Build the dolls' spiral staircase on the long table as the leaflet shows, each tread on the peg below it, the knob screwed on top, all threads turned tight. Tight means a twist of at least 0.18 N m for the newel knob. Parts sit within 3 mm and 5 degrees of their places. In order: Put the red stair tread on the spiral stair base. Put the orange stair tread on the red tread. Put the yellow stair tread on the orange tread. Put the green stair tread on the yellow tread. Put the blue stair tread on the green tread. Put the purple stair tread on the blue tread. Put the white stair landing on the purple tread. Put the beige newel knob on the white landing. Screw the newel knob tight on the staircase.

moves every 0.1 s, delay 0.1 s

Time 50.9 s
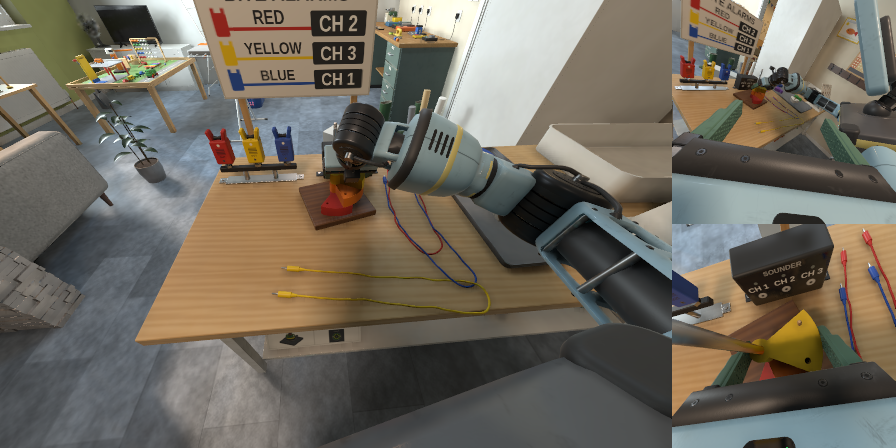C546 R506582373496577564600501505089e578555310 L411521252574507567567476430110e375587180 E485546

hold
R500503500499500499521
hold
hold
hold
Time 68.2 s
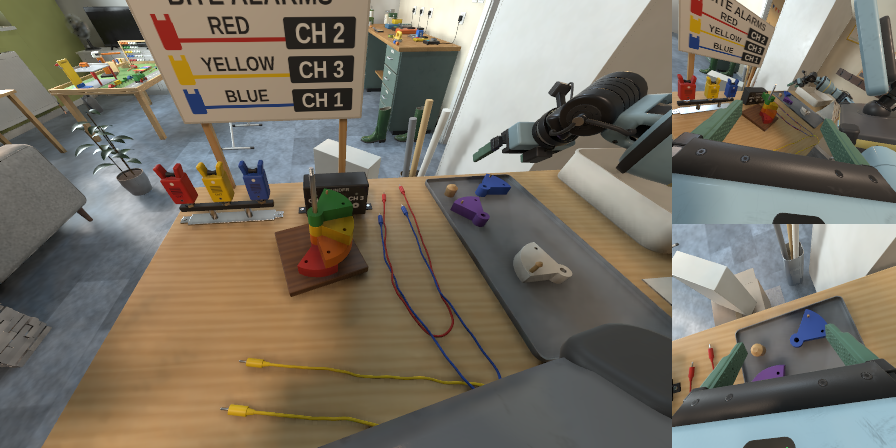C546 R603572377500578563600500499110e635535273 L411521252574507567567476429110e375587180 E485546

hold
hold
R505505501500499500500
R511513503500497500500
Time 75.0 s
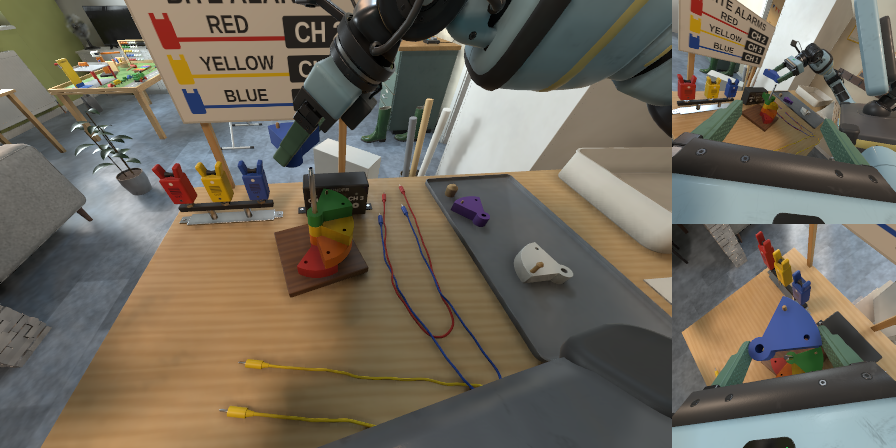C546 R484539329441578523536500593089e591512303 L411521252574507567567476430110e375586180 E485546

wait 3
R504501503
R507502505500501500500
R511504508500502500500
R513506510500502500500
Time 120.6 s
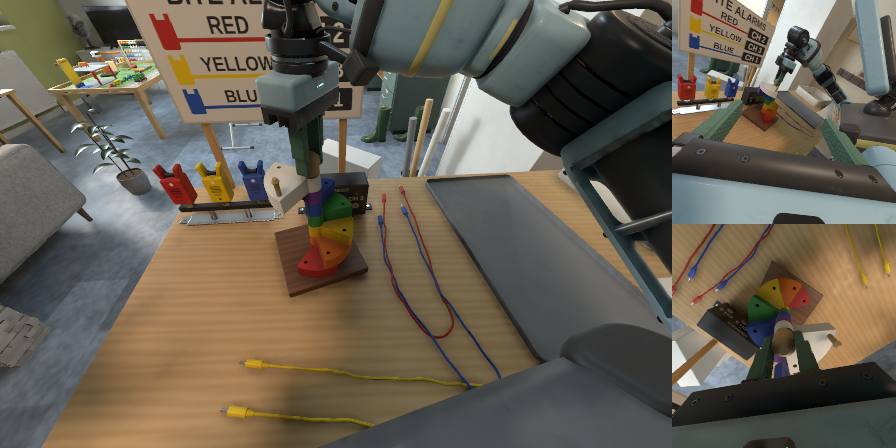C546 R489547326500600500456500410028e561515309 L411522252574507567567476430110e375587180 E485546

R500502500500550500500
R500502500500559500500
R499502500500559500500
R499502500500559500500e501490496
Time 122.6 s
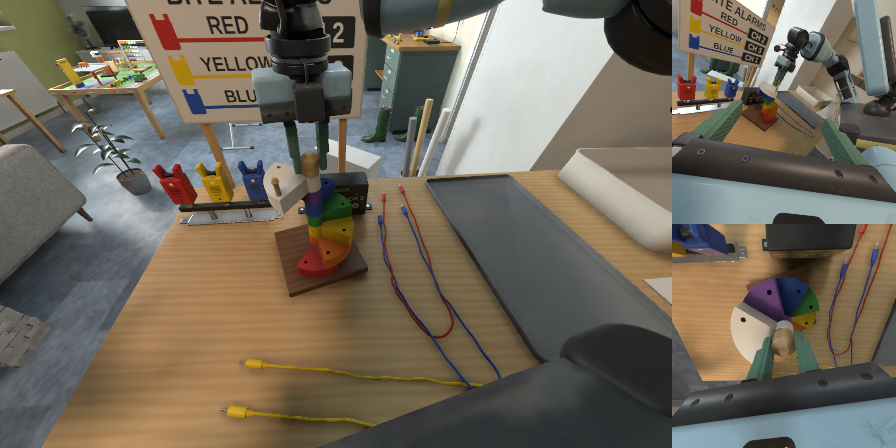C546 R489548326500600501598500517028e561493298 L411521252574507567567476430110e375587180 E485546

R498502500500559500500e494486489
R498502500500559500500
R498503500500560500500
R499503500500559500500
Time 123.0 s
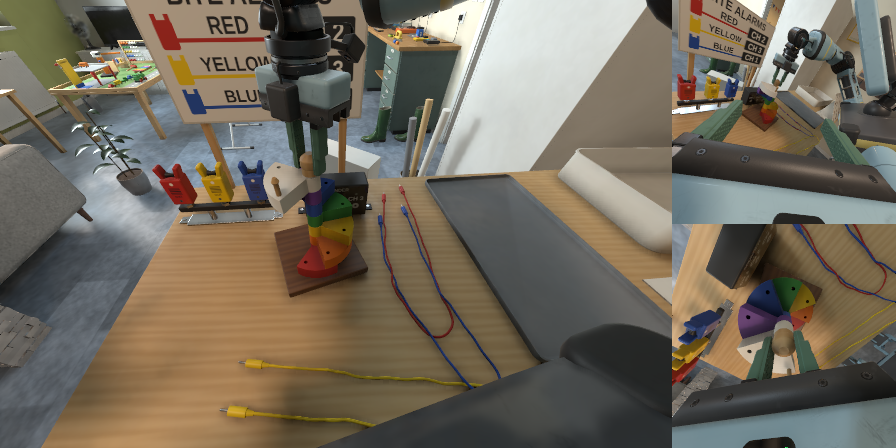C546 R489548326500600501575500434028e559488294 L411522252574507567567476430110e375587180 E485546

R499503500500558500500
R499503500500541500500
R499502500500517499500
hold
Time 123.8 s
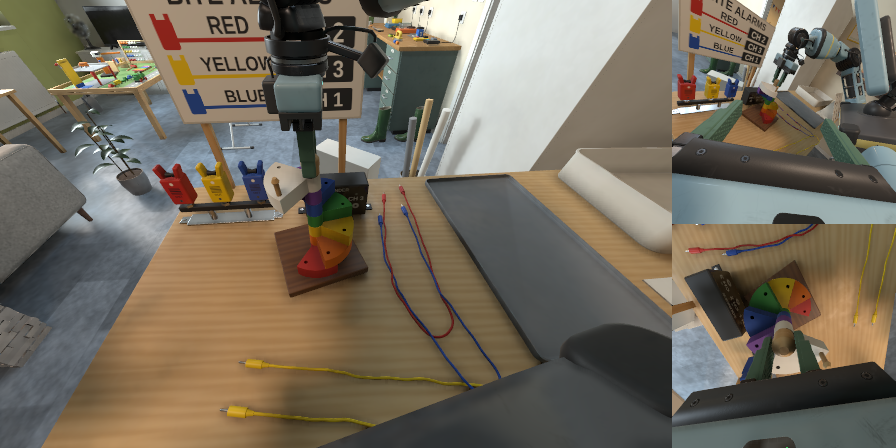C546 R489548326500600501503501400036e556483289 L411522252574507567567476430110e375587180 E485546

hold
R500500499500499500500
R500501499500482500500e509515515
R500500500500458500500e516530527
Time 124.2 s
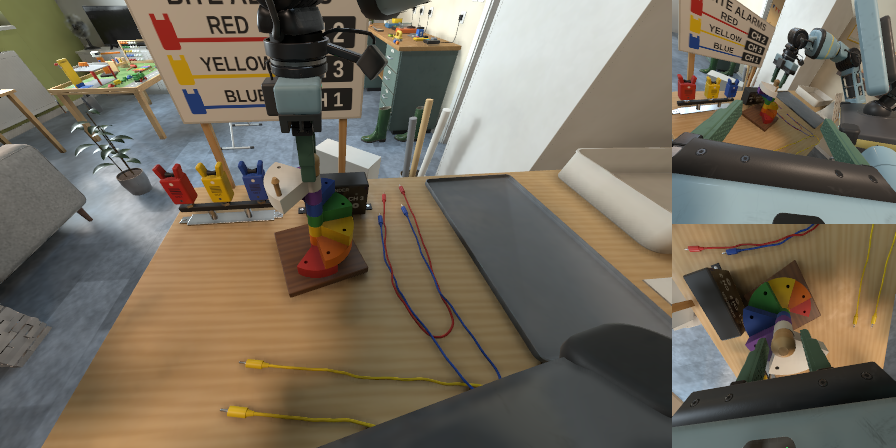C546 R489548326501600501508501400045e556483289 L411522252574507567567476430110e375587180 E485546

R501500502500445500500
R500500501500442500500
R499499499500442500500
R500500500500442500500
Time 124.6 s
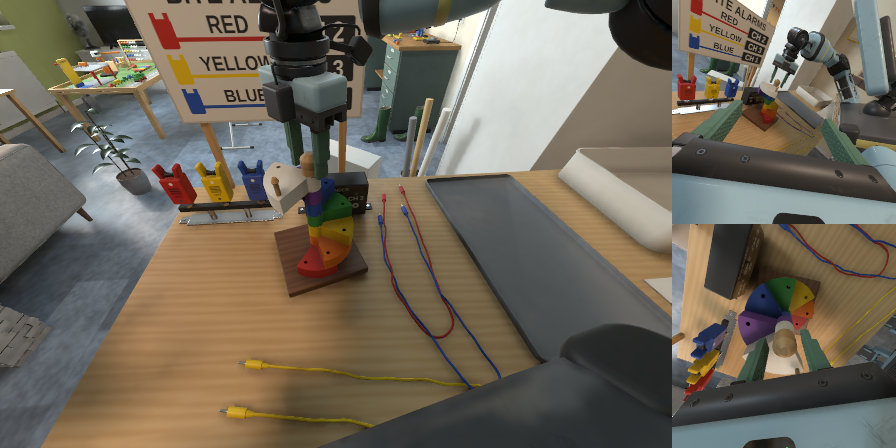C546 R489548326500600501578500437045e561493298 L411521252574507567567476430110e375587180 E485546

R501500501500441500500
R500500500500440500500
R500500500500441500500e501510506
R500500500500441500500
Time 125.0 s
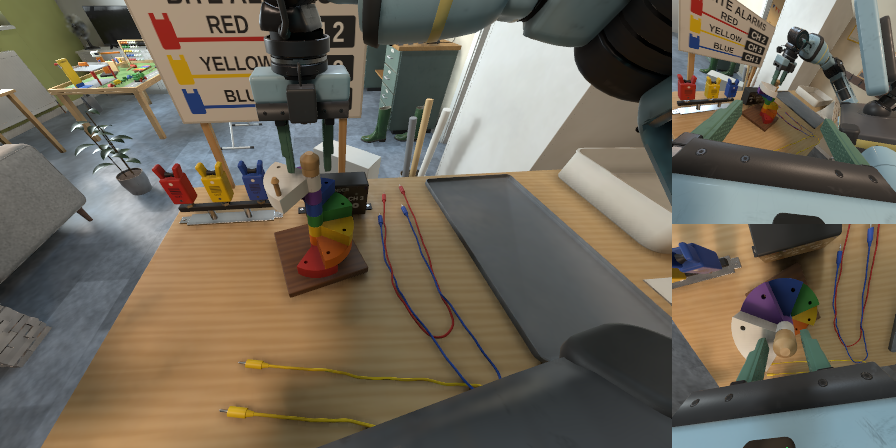C546 R489548326500600501598500520045e562499302 L411521252574507567567476430110e375587180 E485546

R500500500500441500500
R500500500500441500500
R500500500500441500500e500508504
R500500500500441500500
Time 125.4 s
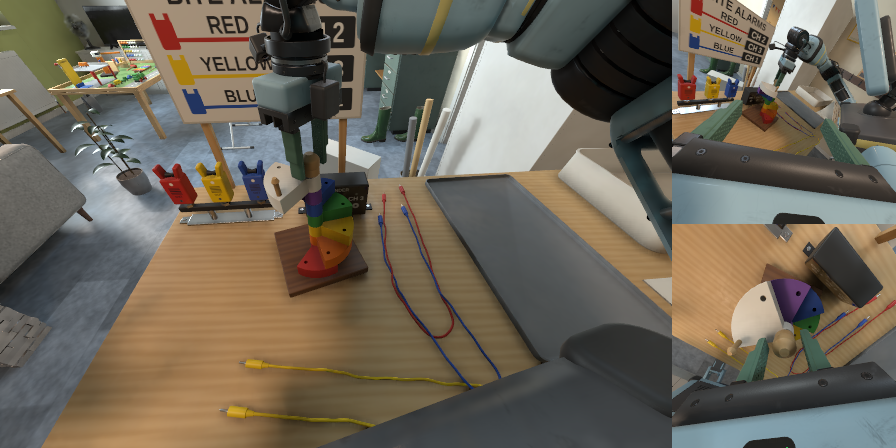C546 R489548326500600501546499589045e562504305 L411522252574507567567476430110e375587180 E485546

R500500500500440500500
R500500500500441500500
R500500500500441499500e498508503
R500500500500441499500
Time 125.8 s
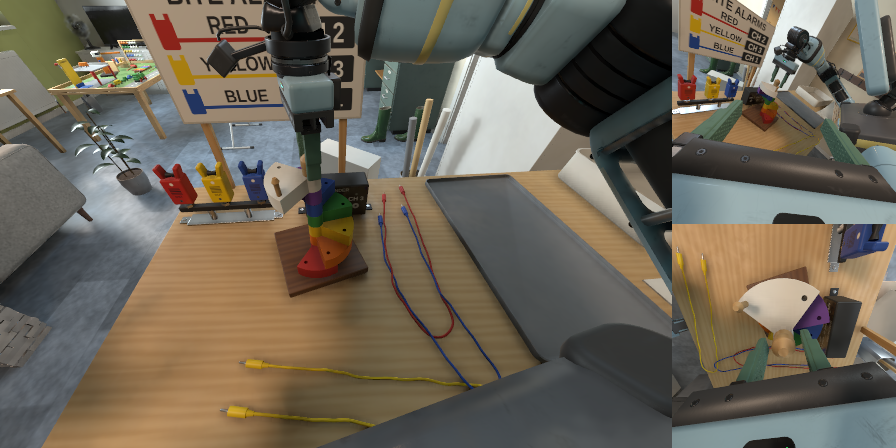C546 R489548326500600501459499591045e562508306 L411522252574507567567476430110e375587180 E485546

R500500500500442500500
R500500500500441500500e499508503
R501500500500441500500
R500499500500441500500
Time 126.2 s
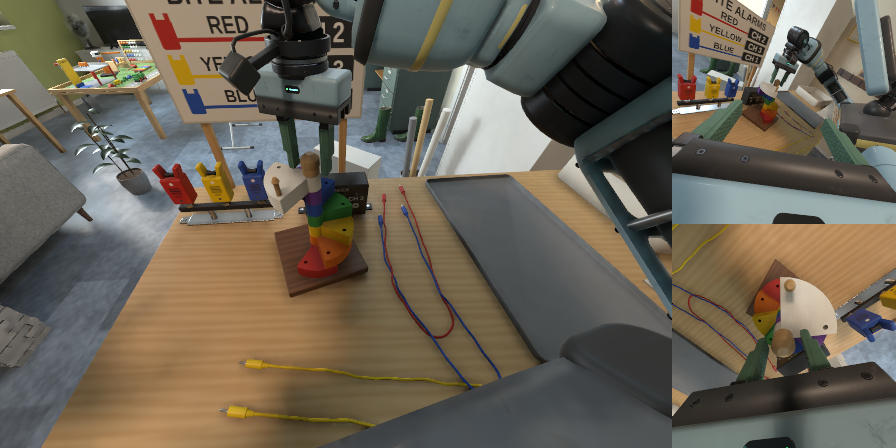C546 R489548326500600501404500526045e561512308 L411522252574507567567476430110e375587180 E485546

R500500500500441500500e498505502
R499500500500440500500
R500500500500441500500
R500500500500442499460
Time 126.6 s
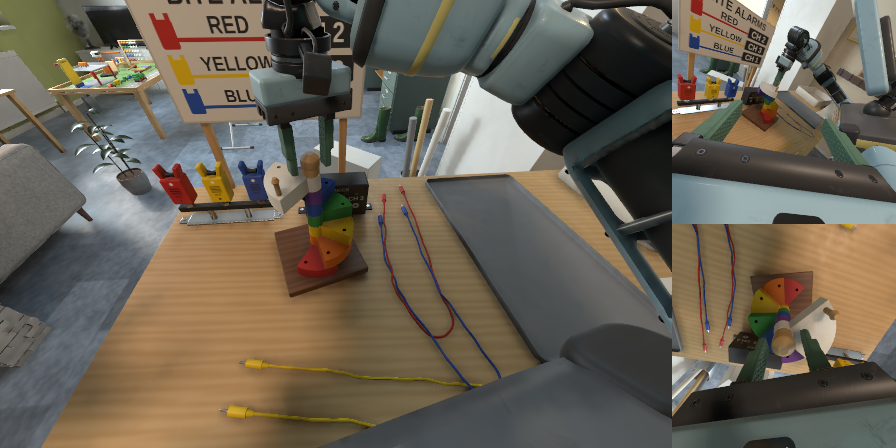C546 R489547326499600501419500442045e561515309 L411521252574507567567476430110e375587180 E485546

R500500500500459499460e499501500
R500500500499482500460
R500500500499496500470e503495498
hold
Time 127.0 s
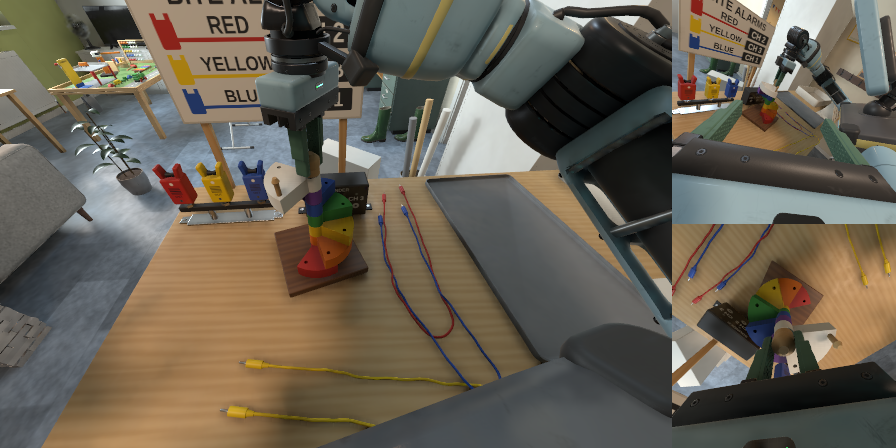C546 R489548326500600500456500410028e560516309 L411522252574507567567476430110e375587180 E485546

hold
hold
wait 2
R500501500500525500500e504489496
R500502500501550500500
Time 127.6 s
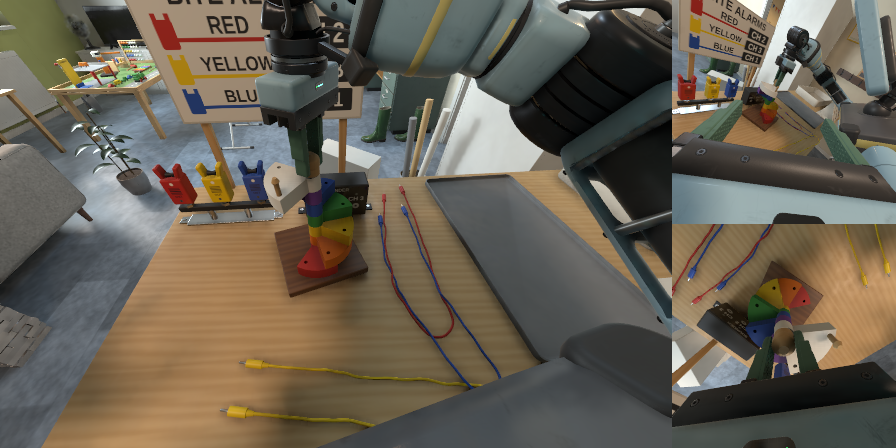C546 R489548326500600500451500413028e560515309 L411522252574507567567476430110e375587180 E485546

R500502500501558500500e503489496
R500502500500558500500
R500502499500558500500e501490496
R499502499500559500500
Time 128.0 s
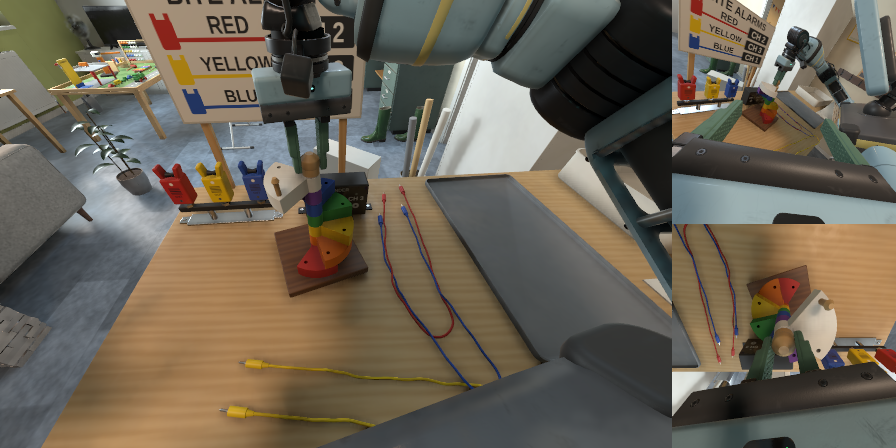C546 R489548326500600501402500480028e562510307 L411521252574507567567476430110e375587180 E485546

R499502499500560500500
R499502499500559500500e500490496
R499502499500555500500
R498502499500553500500
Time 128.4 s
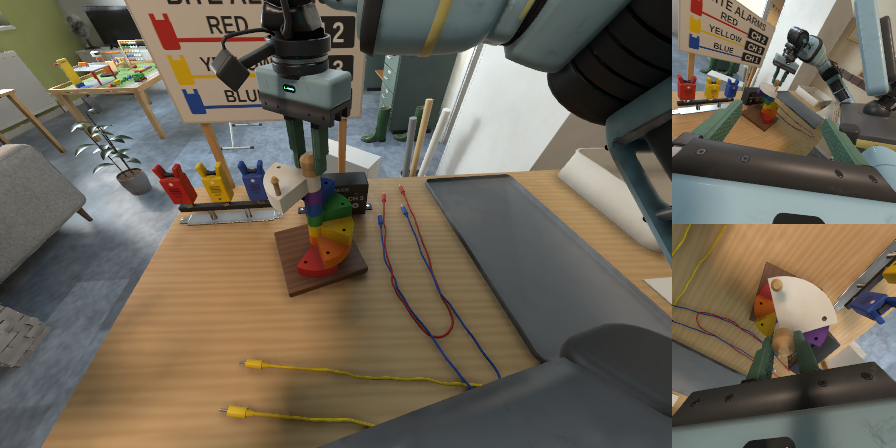C546 R489548327500600501423500564028e562505305 L411522252574507567567476430110e375587180 E485546

R498502499500554500500
R498502500500557501500
R498502500500559501500
R498502500500558501500
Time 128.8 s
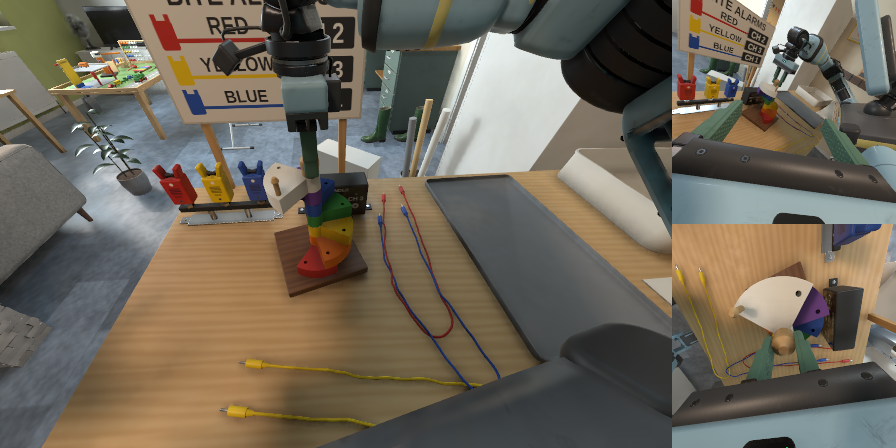C546 R489548326500600501495499600028e562502304 L411522252574507567567476430110e375587180 E485546

R498502500500558500500
R498502500500559500500
R498502501500560500500e497487492
R498502501501559500500
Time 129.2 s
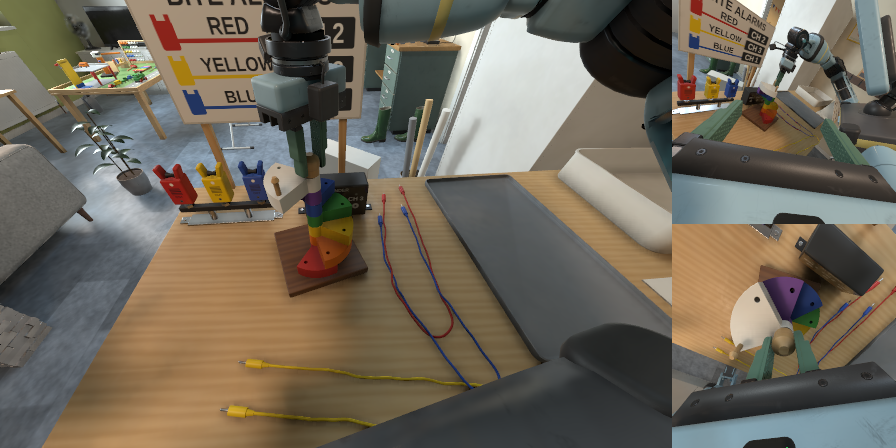C546 R489548326500600500574499567028e562498302 L411522252574507567567476430110e375587180 E485546

R498503501501560500500
R498503501500559500500
R498503501500559500500e495486489
R498503501500560500500
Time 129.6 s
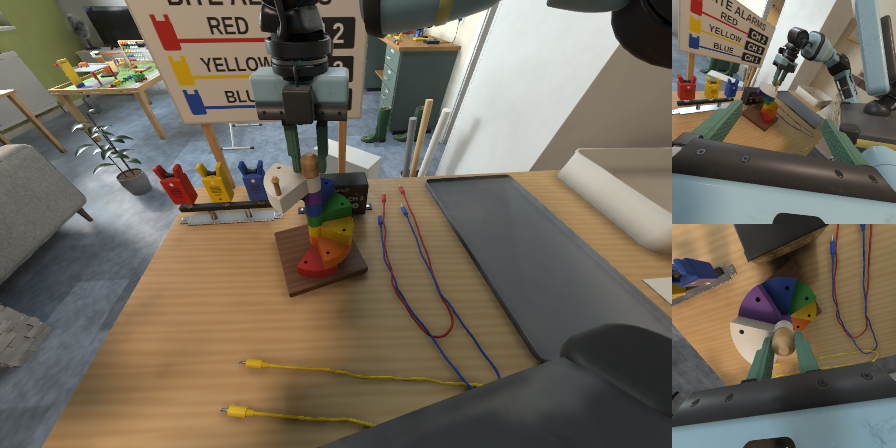C546 R489548326500600500599500484028e561493298 L411522252574507567567476429110e375587180 E485546

R499503501500558500500
R499503501500559500500
R499503501500560500500
R499503500500558500500
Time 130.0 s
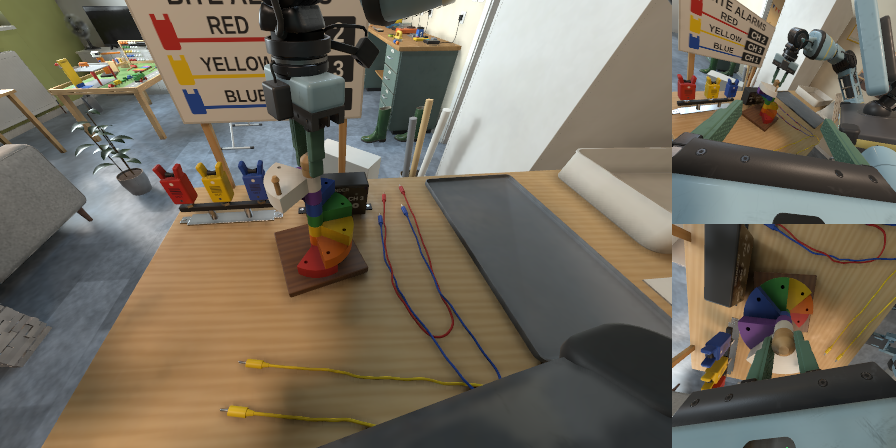C546 R489548326500600501549501413028e559487293 L411521252574507567567476429110e375587180 E485546

R499503500500541499500
R499503500500518499500
hold
hold
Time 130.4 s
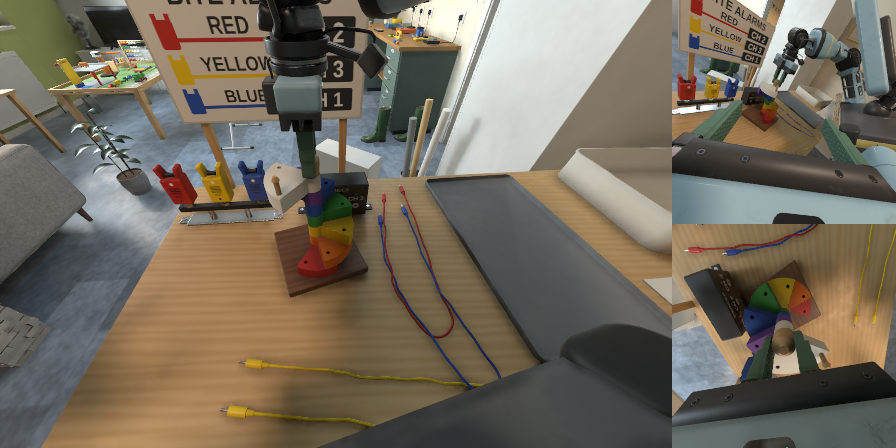C546 R489548326500600501503501400028e556483289 L411522252574507567567476430110e375587180 E485546

hold
hold
hold
R499503500500499500517
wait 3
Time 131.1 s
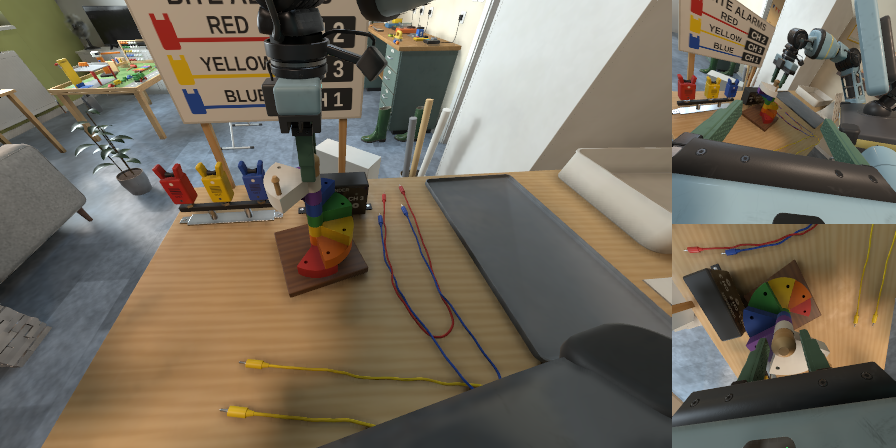C546 R489548326500600501503501400045e556483289 L411522252574507567567476430110e375587180 E485546

R500499499500486500500e507510510
R500499499500462500500e515526524
R501500501500447500500
R501500502500443500500
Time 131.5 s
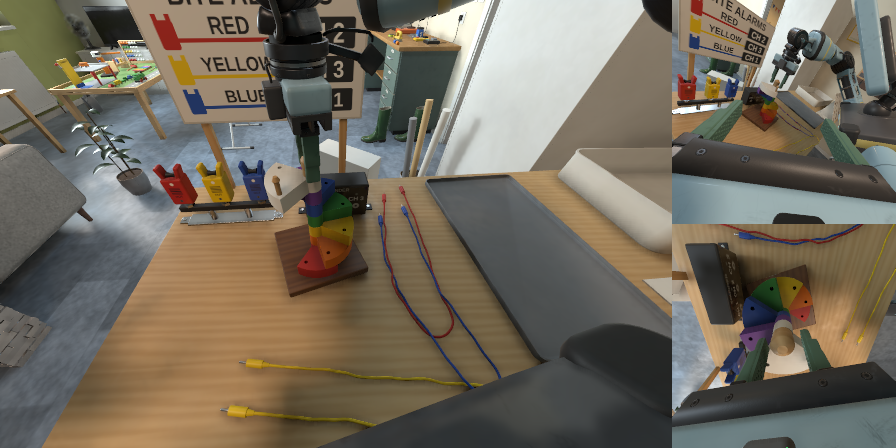C546 R489548326500600501539501408045e559488294 L411522252574507567567476430110e375587180 E485546

R500500500500441500500
R500500499500441500500
R500500500500441500500
R500500500500441500500
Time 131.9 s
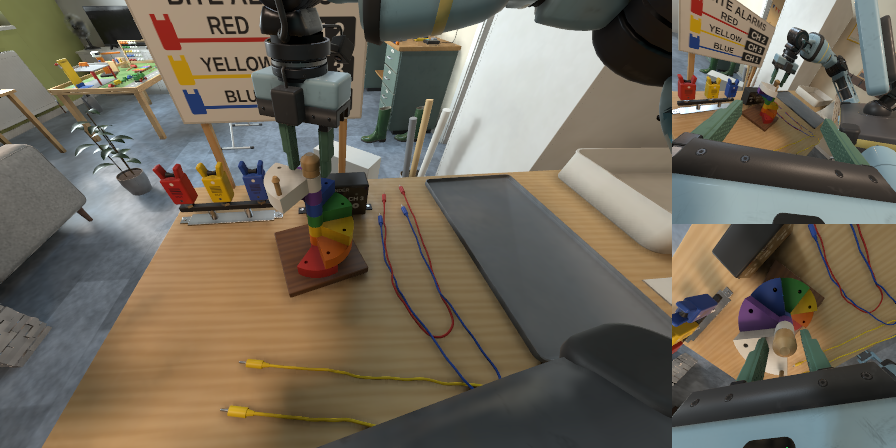C546 R489548326500600501596500472045e562496300 L411522252574507567567476430110e375587180 E485546

R500500500500441500500
R500500500500441500500e501510505
R500500500500441500500
R500499500500441500500
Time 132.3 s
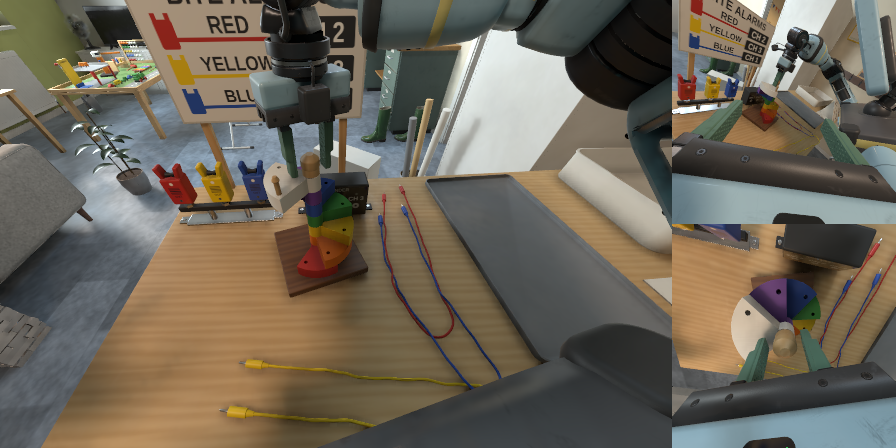C546 R489548326500600501582500557045e562501303 L411521252574507567567476430110e375586180 E485546

R500500500500442500500
R500500500500441500500e500508504
R500500500500441500500
R500500500500441500500
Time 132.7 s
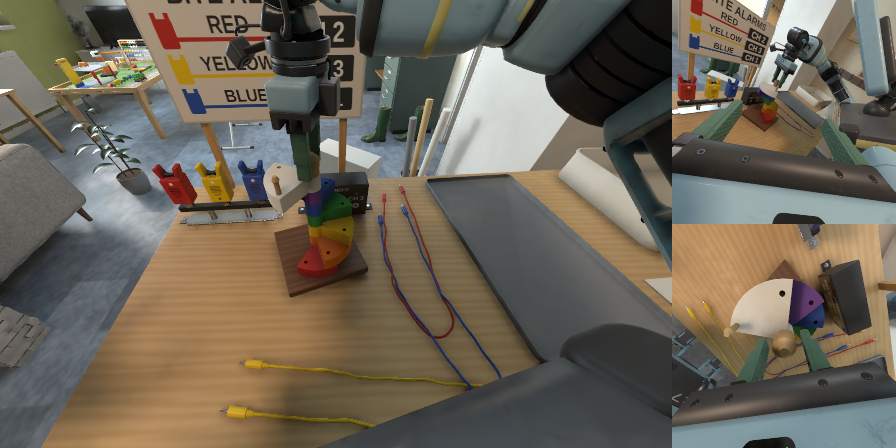C546 R489548326500600501507499600045e562506305 L411521252574507567567476430110e375587180 E485546

R500501500500441500500
R500500500500441500500e499507503
R500500500500440499500
R500499500500441499500
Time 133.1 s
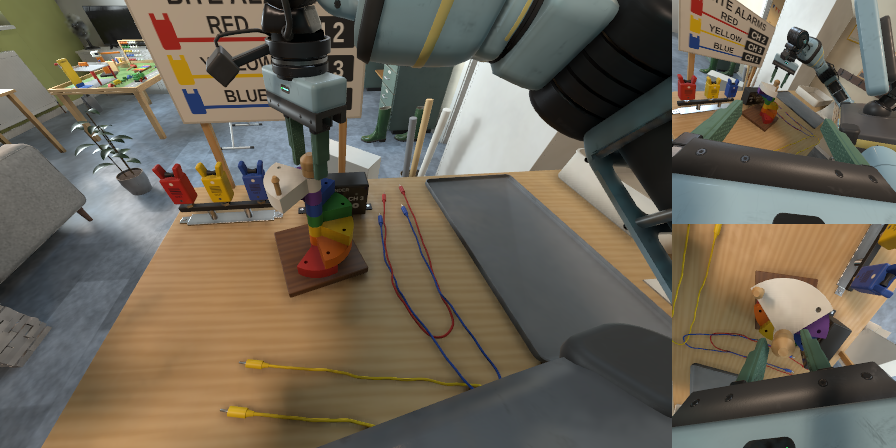C546 R489548326500600501427499569045e562510307 L411522252574507567567476430110e375587180 E485546

R500500500500441500500
R500500500500441500500e500506502
R500500500500441500500
R500499500500441500500
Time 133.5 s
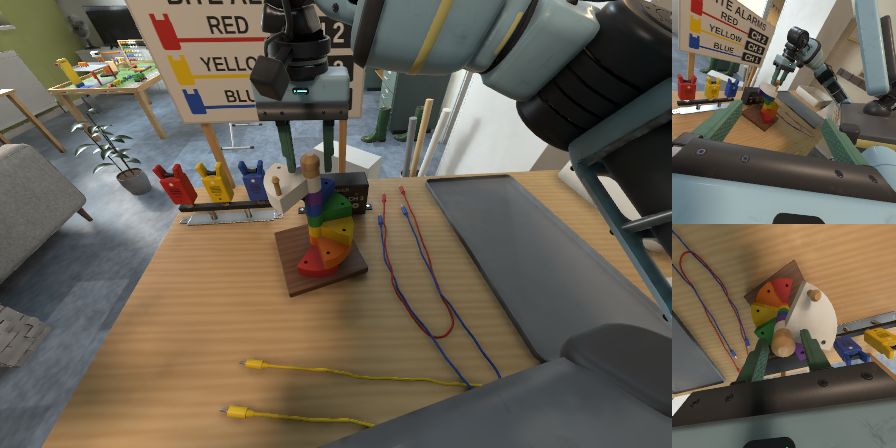C546 R489548326500600501401500486045e561513308 L411522252574507567567476430110e375587180 E485546

R500500500500441500500
R500501500500440499500e498504501
R500500500500454499460
R500499500499478500460e501498499
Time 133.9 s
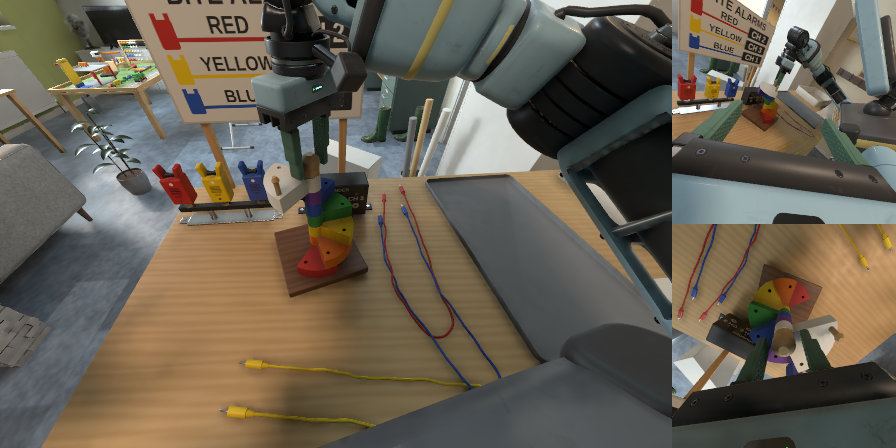C546 R489548326500600501446501416045e560516309 L411522252574507567567476430110e375587180 E485546

R500500500499494501460
hold
hold
R500500500500501500466
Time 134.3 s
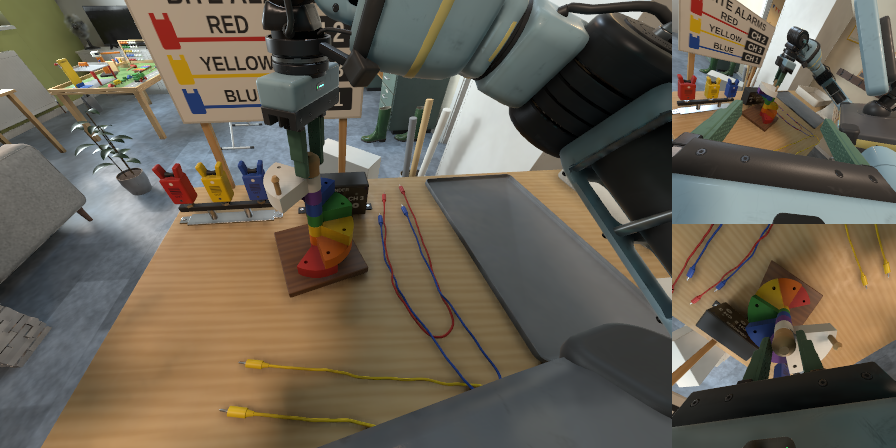C546 R489548326500600500456500410029e561516309 L411521252574507567567476430110e375586180 E485546

hold
hold
hold
R500501500501524499500e503485495
R500502500501549499500
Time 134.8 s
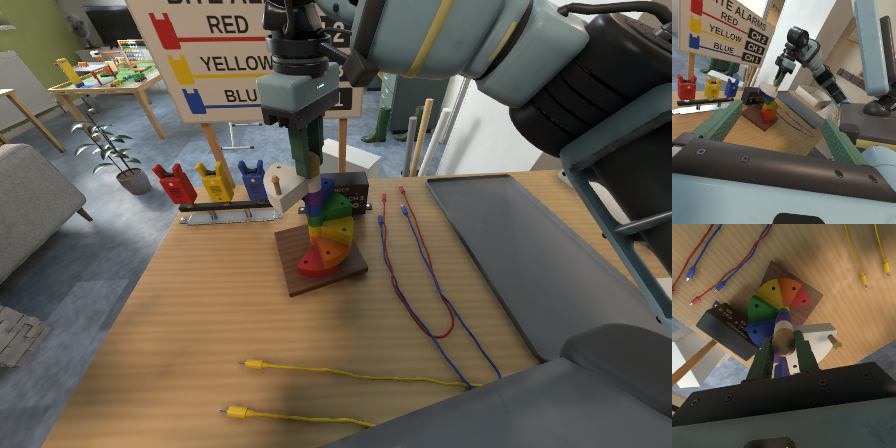C546 R489548326500600500455500411028e561516309 L411521252574507567567476430110e375587180 E485546

R500502500501559500500e503486495
R500502500500560500500
R499502500500559500500
R499502500500559500500
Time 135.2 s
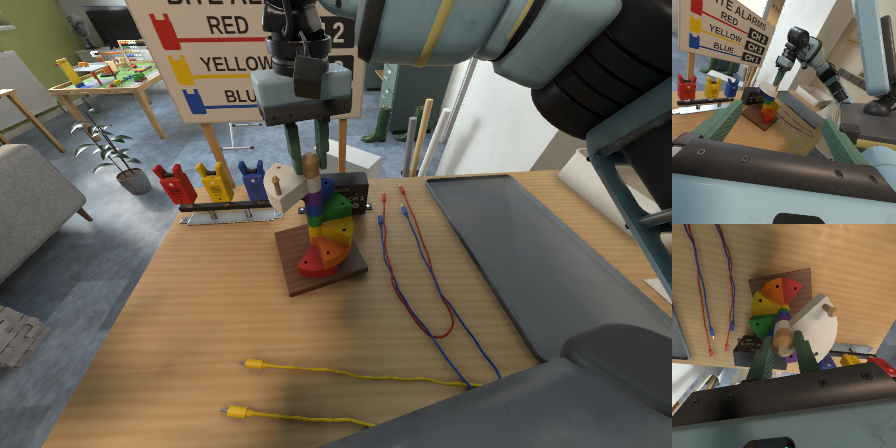C546 R489548326500600501405500470028e562509307 L411522252574507567567476430110e375587180 E485546

R499502500500559500500e500491496
R499502500500559500500
R499502500500556500500
R499502500500553500500
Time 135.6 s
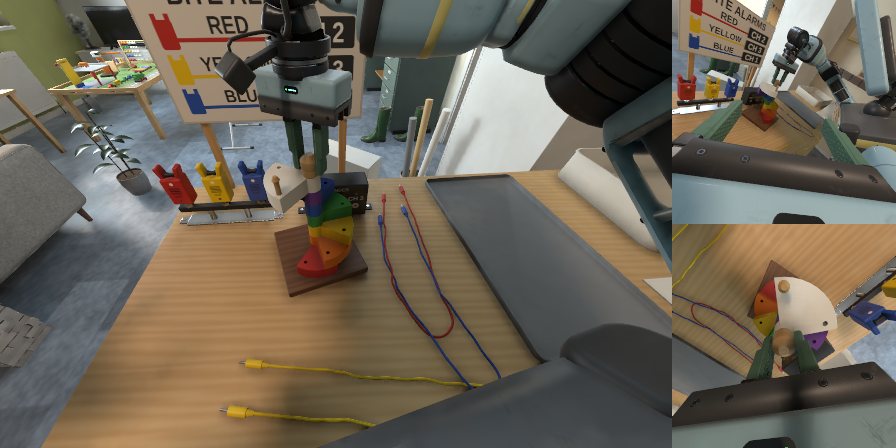C546 R489548326500600501416500555028e562505305 L411522252574507567567476430110e375587180 E485546

R499502500500554500500
R498502500500557500500
R498502500500558500500
R498502500500559501500
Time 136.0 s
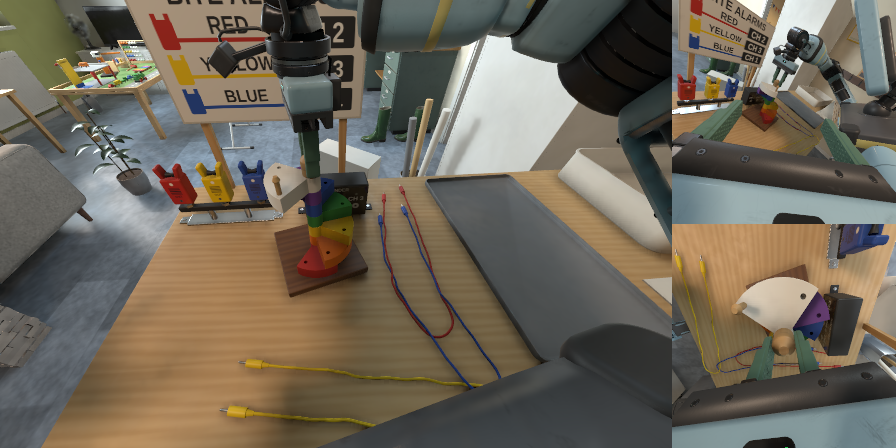C546 R489548326501600501484499599028e562502304 L411521252574507567567476430110e375587180 E485546

R498502500500559501500e499487493
R498502500500559500500
R498502500500559500500
R498502500500560500500
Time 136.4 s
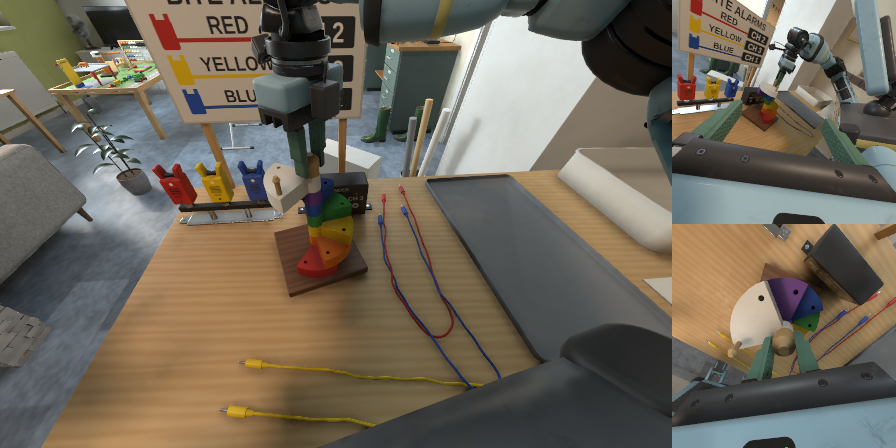C546 R489548326500600501566499575028e562497301 L411521252574507567567476429110e375587180 E485546

R498502500500559500500
R498502501500559500500e496486490
R498502501500560500500
R498503501501559500500
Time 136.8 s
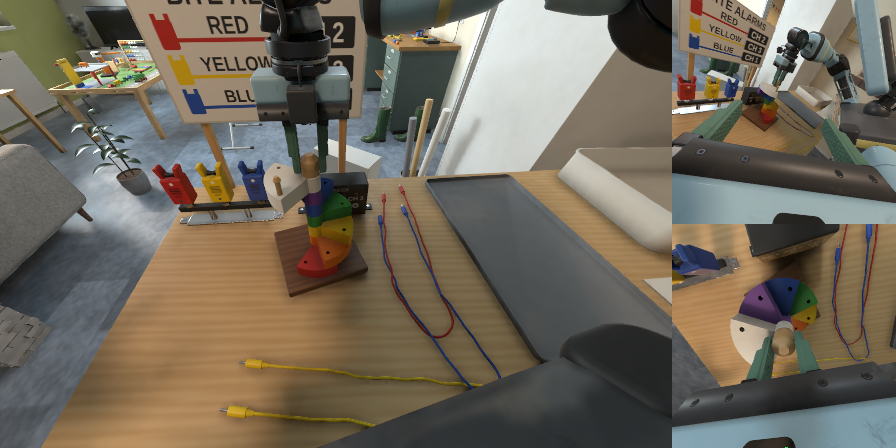C546 R489548326500600500600500495028e561492298 L411521252574507567567476430110e375587180 E485546

R499503500501558500500
R499503500500559500500e492486488
R499503500500559500500
R499503500500558500500
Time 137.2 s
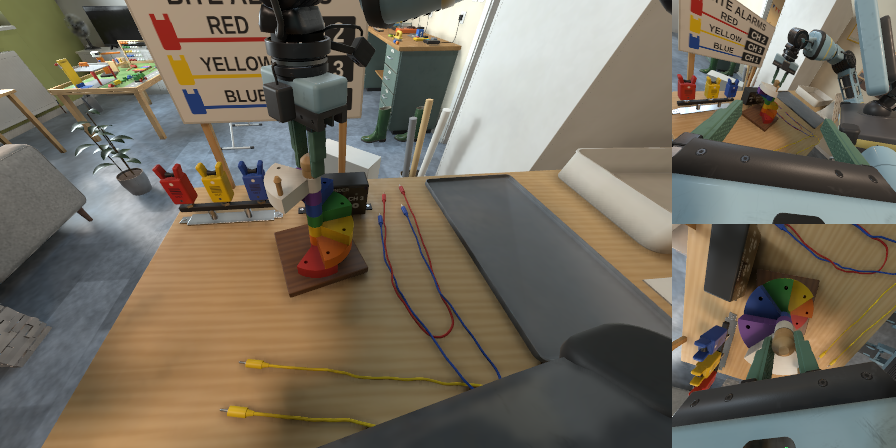C546 R489548326500600501559501419028e558486293 L411522252574507567567476430110e375587180 E485546

R499503500500542500500
R499503500500517500500
hold
R499503500500500500500
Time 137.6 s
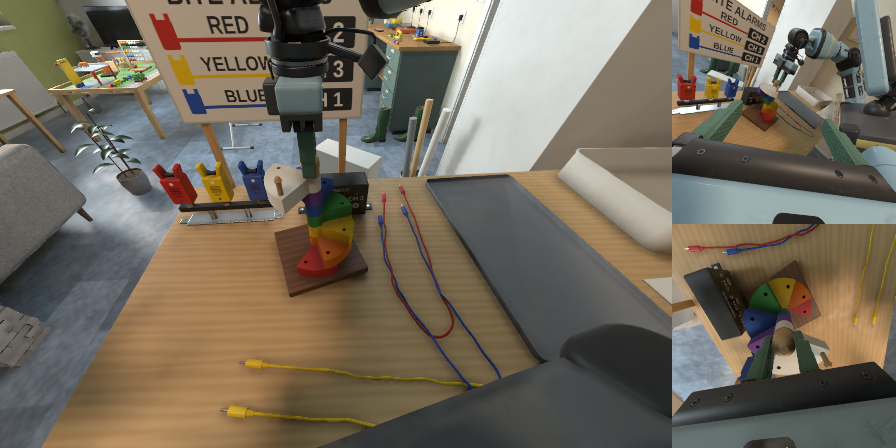C546 R489548326500600501504501400028e556482289 L411521252574507567567476430110e375587180 E485546

hold
R499503500500499500517
hold
R499502500
hold
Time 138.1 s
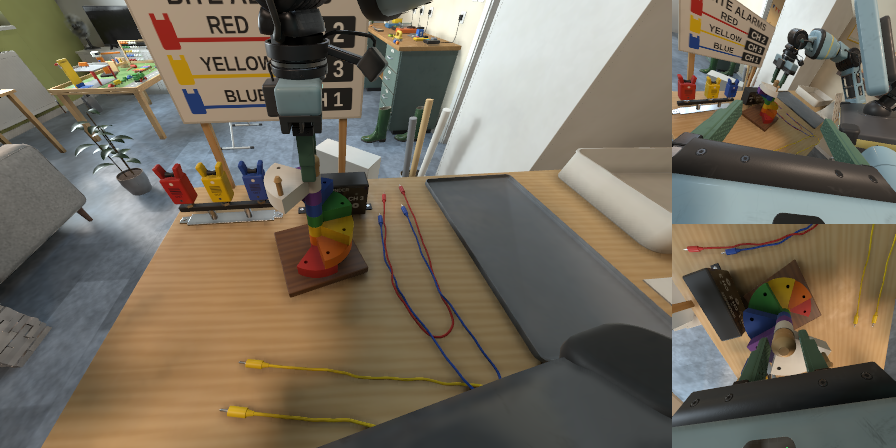C546 R489549326500600501503501400045e556483289 L411521252574507567567476430110e375587180 E485546

hold
R500500499500483500500e509514514
R500500499500461500500e516532529
R501500502500449500500e515537530
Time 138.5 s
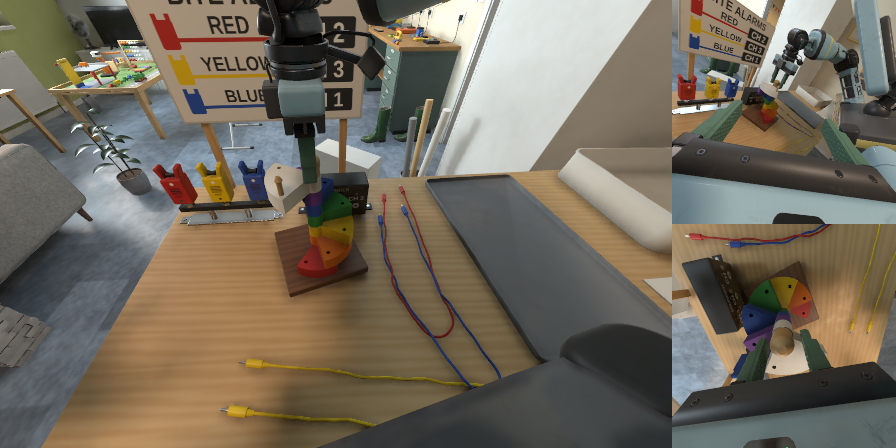C546 R489549326500600501522501402045e557485291 L411521252574507567567476429110e375587180 E485546

R501499502500446500500
R500499500500445500500
R500500499500444500500
R500501500500444500500
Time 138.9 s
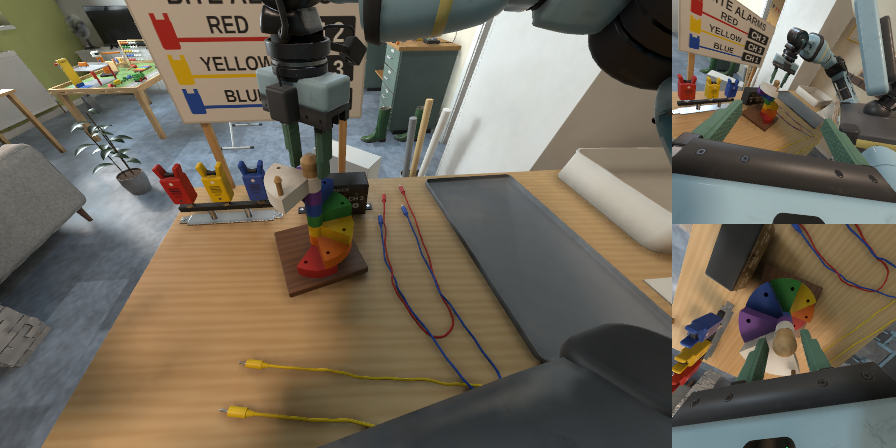C546 R489548326500600501586501449045e562497300 L411521252574507567567476430110e375587180 E485546

R500500500500445500500
R500500500500445500500e500507504
R500500500500444500500
R500500500501445500500
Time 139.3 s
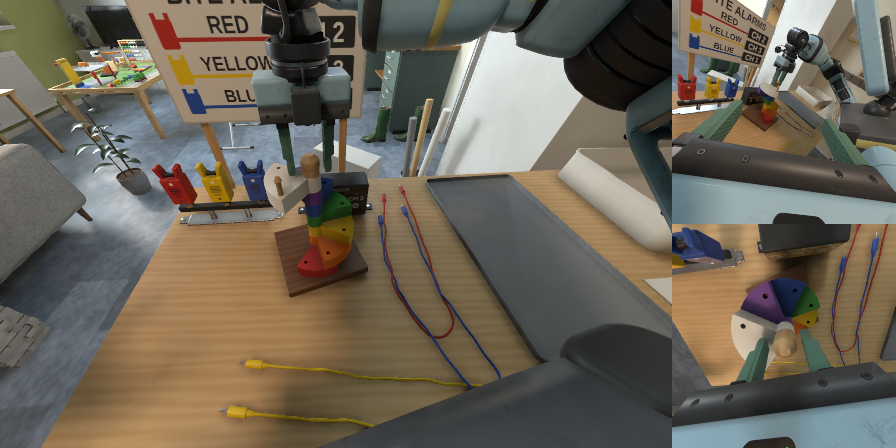C546 R489548326500600501596500530045e562501303 L411521252574507567567476430110e375587180 E485546

R500500500500445500500
R500500500500445499500
R500500500500445500500
R500500500500445500500e500507503
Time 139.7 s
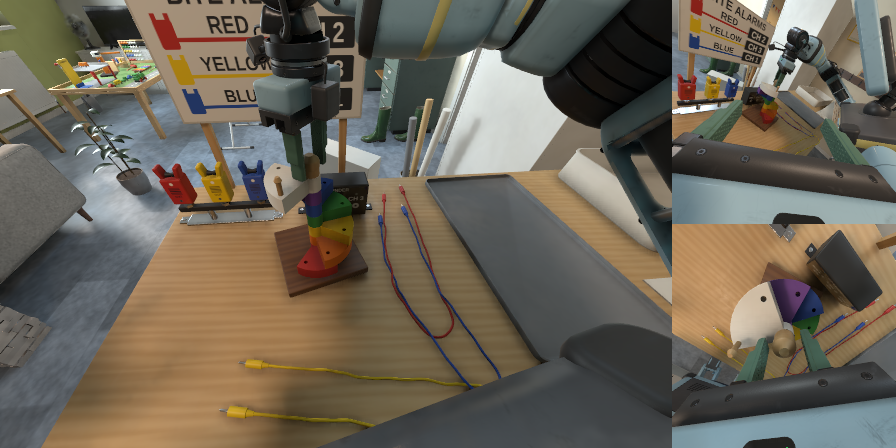C546 R489548326500600501542499591045e562506305 L411522252574507567567476430110e375587180 E485546

R501500501500445500500
R500500500500445500500
R500500500500444500500
R500500500500444500500e498507503
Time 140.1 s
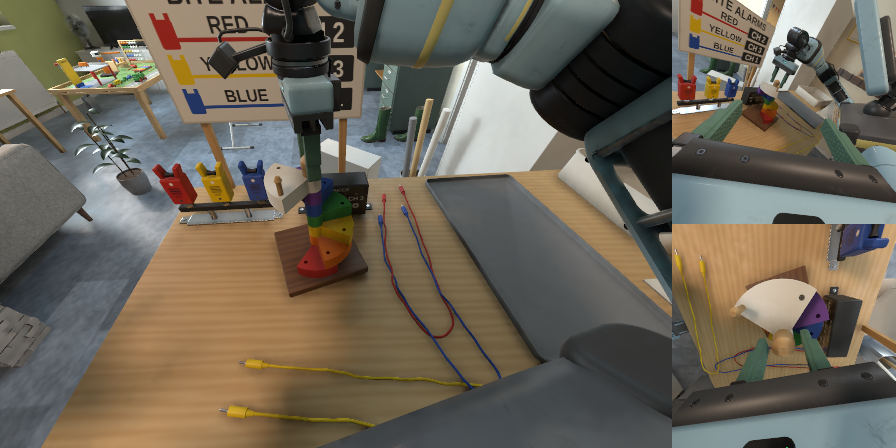C546 R489548326500600501462499592045e562510307 L411521252574507567567476430110e375587180 E485546

R500500500500446500460
R500500499500462500460
R499500500499484500461
R499500500
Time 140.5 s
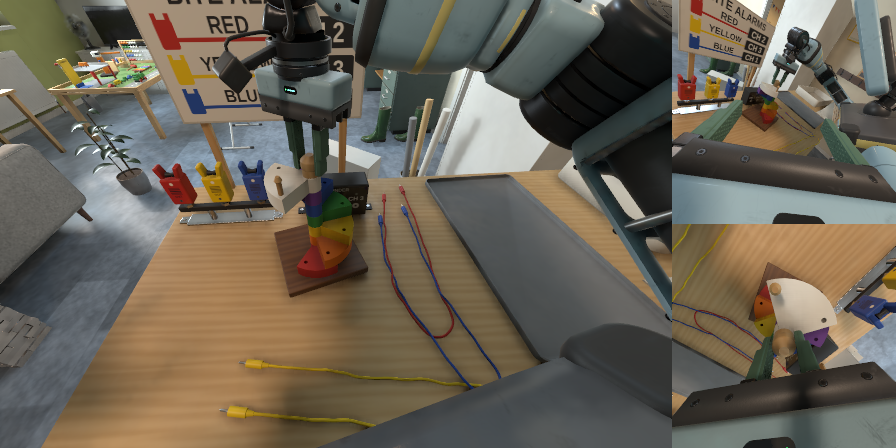C546 R489548326500600500413500549028e561513308 L411521252574507567567476430110e375587180 E485546

hold
R499500500500500500500
hold
R499500500500501500500
R499501500500517500500
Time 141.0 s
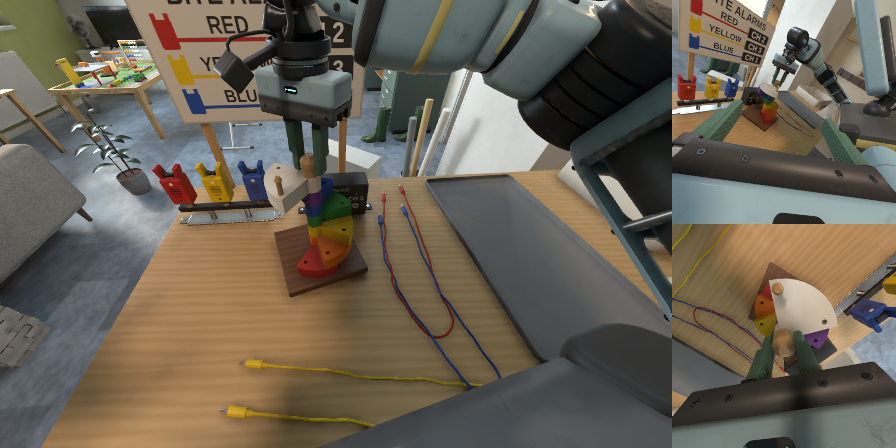C546 R489548326500600500413500549028e561513308 L411521252574507567567476430110e375587180 E485546

R499502500501539500500e500493498
R499502500501551499500
R499503500500555500500
R499503500500556500500
